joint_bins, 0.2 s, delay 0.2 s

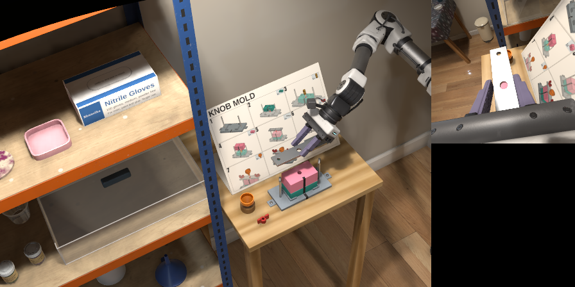R joints 45 101 -76 131 -110 58 53, 677 256 197, 53 55 -64, 72 -70 -1, 38. Torso joints 604. Base. Camera 405 1450 1611, 28 -61 -75, -94 -32 -9

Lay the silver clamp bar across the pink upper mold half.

124 124 120 131 115 130 136 60 128 128 128 128
